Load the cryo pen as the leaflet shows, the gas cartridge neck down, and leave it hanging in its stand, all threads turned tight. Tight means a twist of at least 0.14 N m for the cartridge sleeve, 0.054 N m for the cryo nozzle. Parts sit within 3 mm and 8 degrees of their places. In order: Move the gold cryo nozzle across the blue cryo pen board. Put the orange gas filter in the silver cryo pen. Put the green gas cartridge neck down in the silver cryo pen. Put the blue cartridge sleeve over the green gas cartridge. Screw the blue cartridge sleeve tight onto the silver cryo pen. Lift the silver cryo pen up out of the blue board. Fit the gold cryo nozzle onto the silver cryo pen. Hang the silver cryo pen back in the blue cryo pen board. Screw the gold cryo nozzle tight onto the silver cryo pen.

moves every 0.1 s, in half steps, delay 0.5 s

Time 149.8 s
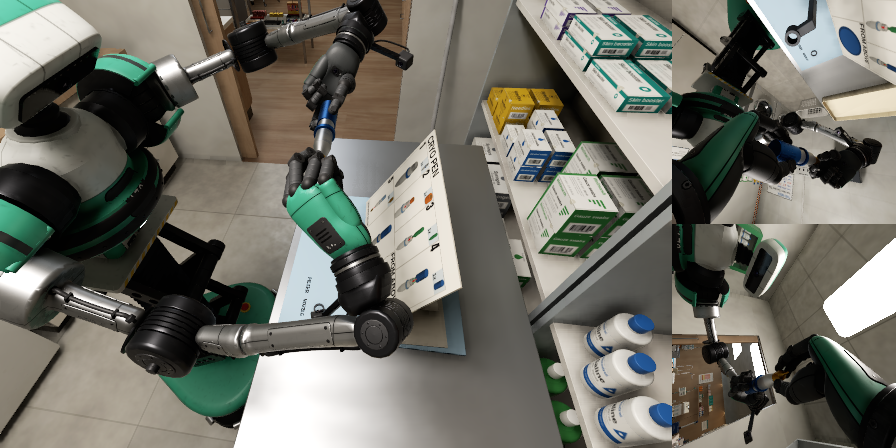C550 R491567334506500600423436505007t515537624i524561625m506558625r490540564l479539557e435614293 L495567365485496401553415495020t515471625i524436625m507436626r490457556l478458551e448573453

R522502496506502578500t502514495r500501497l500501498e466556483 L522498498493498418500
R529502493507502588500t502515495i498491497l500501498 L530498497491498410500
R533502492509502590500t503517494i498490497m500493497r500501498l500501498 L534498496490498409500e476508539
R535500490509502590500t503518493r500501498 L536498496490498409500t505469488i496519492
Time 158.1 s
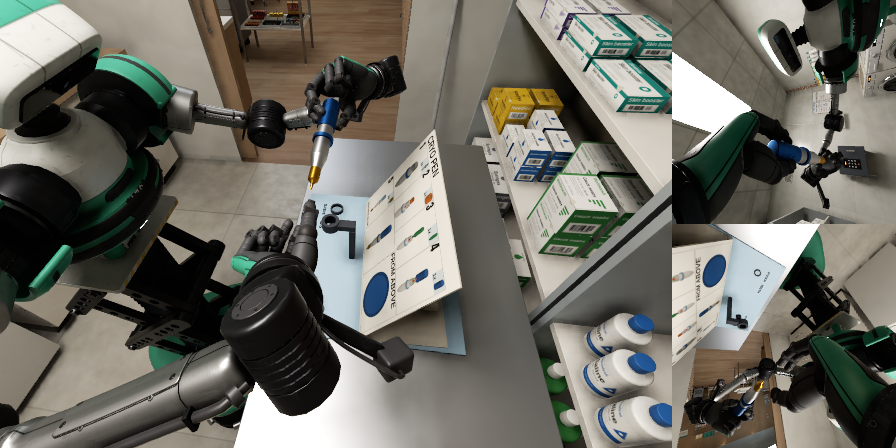C550 R485577311513510599448585498034t515522624i524571625m506571625r490540566l478539560e411574251 L495570365487515402583555498020t516471625i524436625m506436626r490457556l478458551e453610428

L494532503562466534500
L494532503561460528500
L494532501561456524500
L494534501558454520500
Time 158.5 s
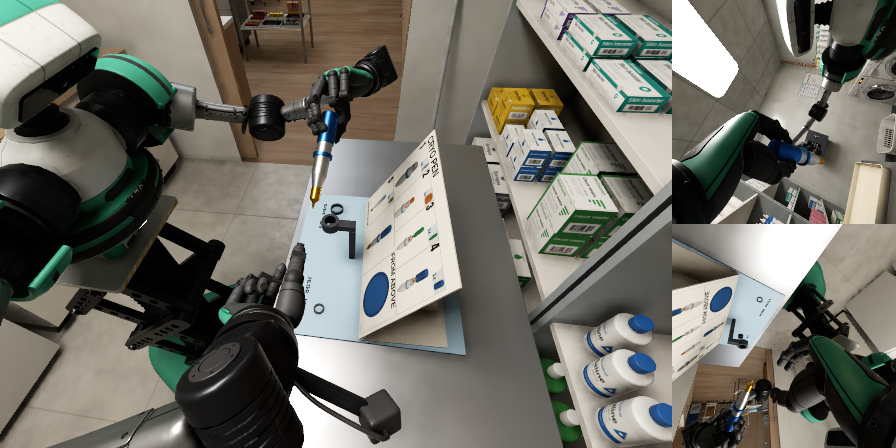C550 R482583302512516598455589491034t515522624i524571625m506571625r490540566l478539560e407576248 L495577367489550414564570532020t515471625i524436625m506436626r490457556l478458551e451609439

L494534499556452516500
L494532499553454510500e497456524
L494528499549458507500
L496524500538464502500
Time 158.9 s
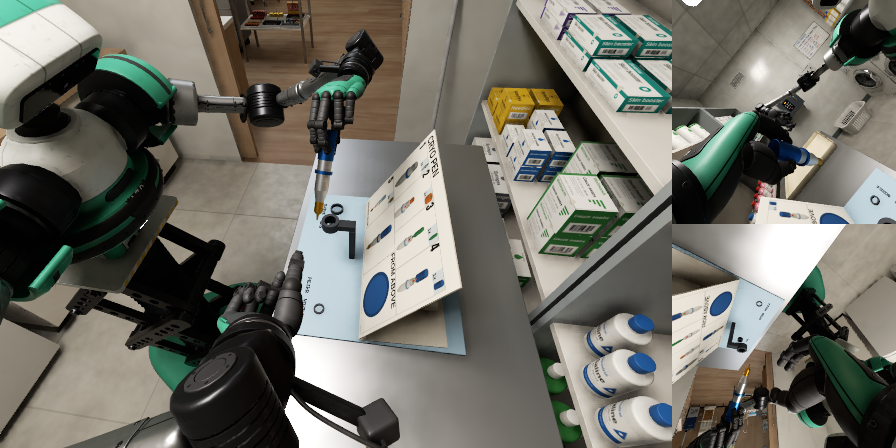C550 R482584301512517598456589490034t515522624i524571625m506571625r490540566l478539560e407576248 L494586368493581442534557575020t515471625i524436625m506436626r490457556l478458551e449604449

L496520500530470499500
L498512500522478498500
L498506498514486499500
L498502498506494499500t503470488i496519493m500515493
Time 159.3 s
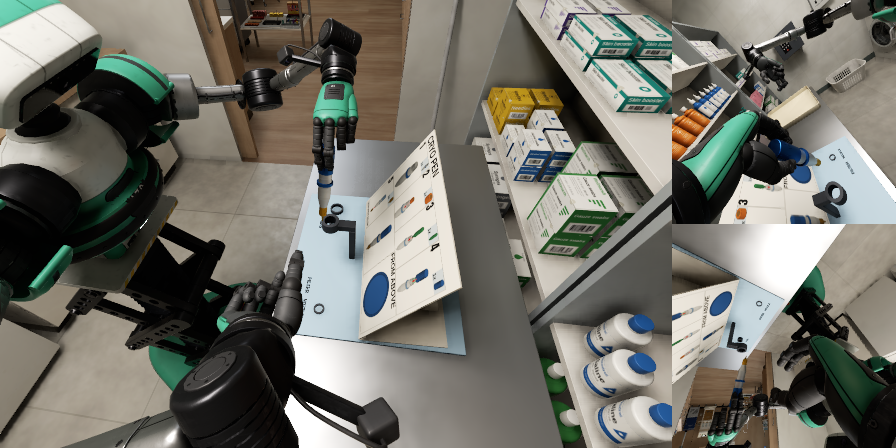C550 R482584302512517598456589490034t515522624i524571625m506571625r490540566l478539560e407575248 L493594369497597478500522597020t515471625i524436625m506436626r490457556l478458551e448596454

L498500500502498500500
hold
hold
hold
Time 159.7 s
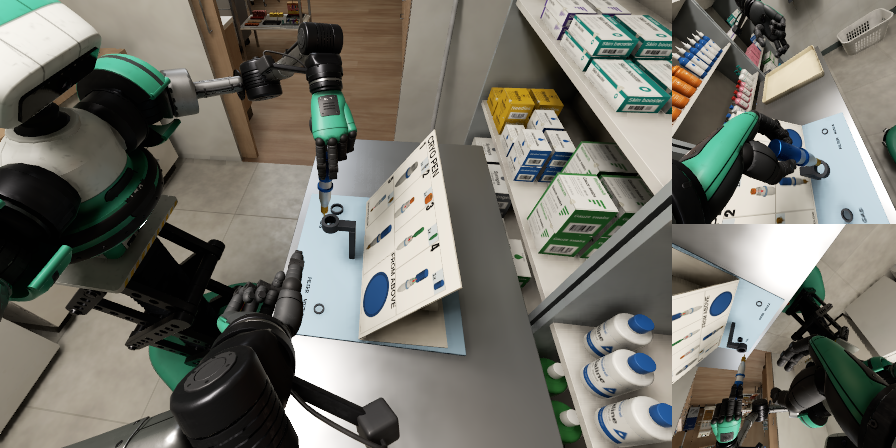C550 R482584302512517598456589490034t515522624i524571625m506571625r490540566l478539560e407576248 L493598370500600498480502598020t515471625i524436625m506436626r490457556l478458551e448592454

hold
hold
L500502500502500498500
L498504500502500496500
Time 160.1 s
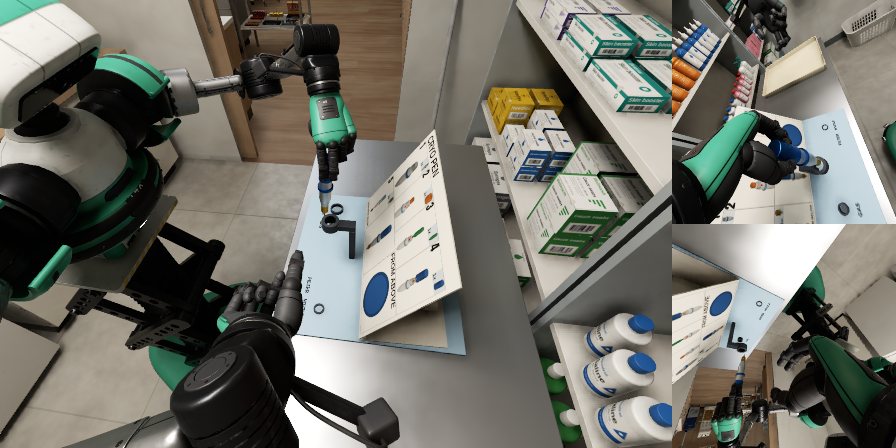C550 R482584302512517598456589490034t515522624i524571625m506571625r490540566l478539560e407576248 L493599370500600499478500598020t515471625i523436625m507436626r490457556l478458551e448592454

L498510498501500492500
L498514498499500492500i498518493m499514493
L498524498499500492500
L500530500499500492500
L500534500
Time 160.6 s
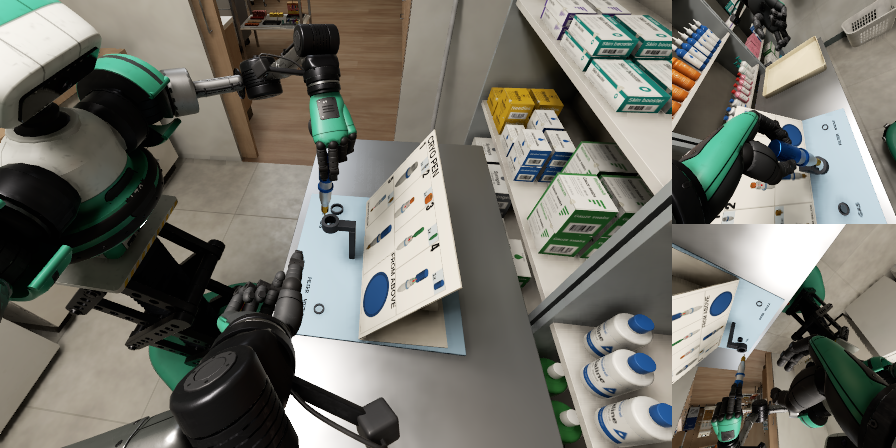C550 R482584302512517598456589490034t515522624i524571625m506571625r490540566l478539560e407576248 L493599370501600500478500598020t515471625i523436625m507436626r490457556l478458551e448593454

L500538500
L498540500
L498540500
L498542500
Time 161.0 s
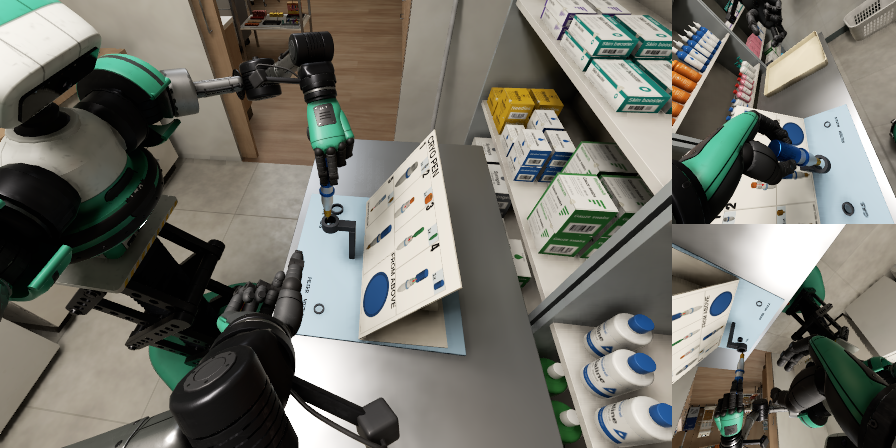C550 R482584301512517598456589490034t515522624i524571625m506571625r490540566l478539560e407576248 L493603370507600500478501598020t515471625i523436625m506436626r490457556l478458551e447595456

L498542500
L500540500t502469488
L500534500e493508509
L500528500
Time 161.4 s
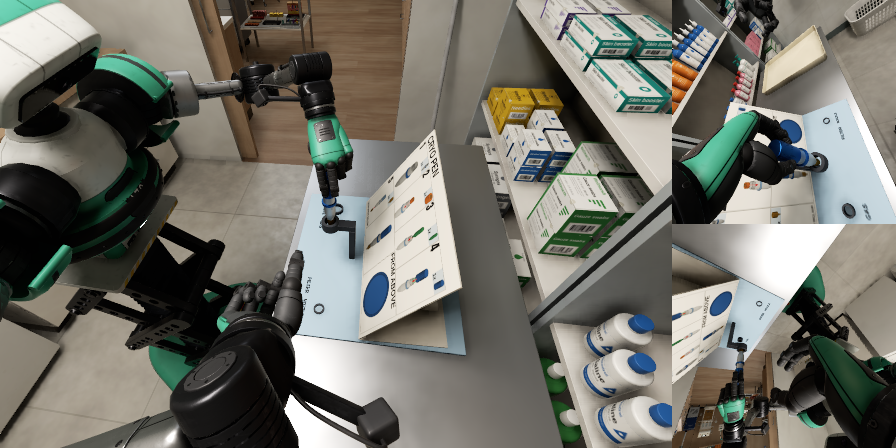C550 R482584301512517598456589490034t515522624i524571625m506571625r490540566l478539560e407576248 L493612370508600500478502598020t515471625i523436625m506436626r490457556l478458551e445599458

L498520500
L498510500
L500504500
L500502500
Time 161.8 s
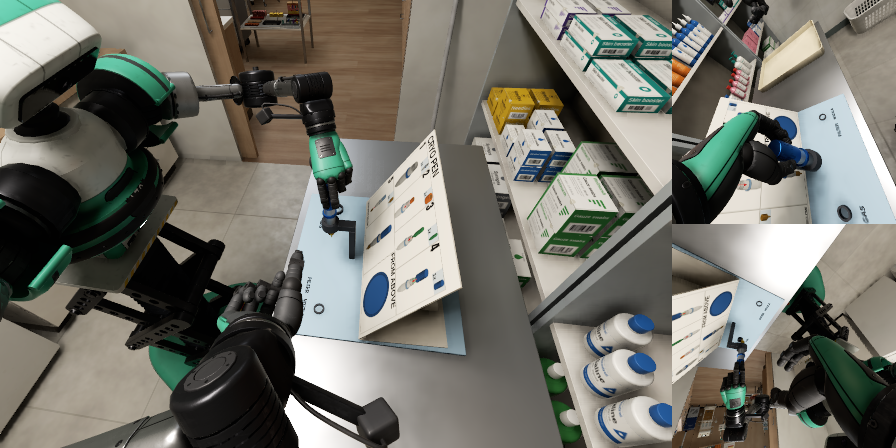C550 R482584302512517598456589490034t515522624i524571625m506571625r490540566l478539560e407576248 L493621370508600500478502598020t515471625i523436625m506436626r490457556l478458551e443602459

hold
hold
hold
hold
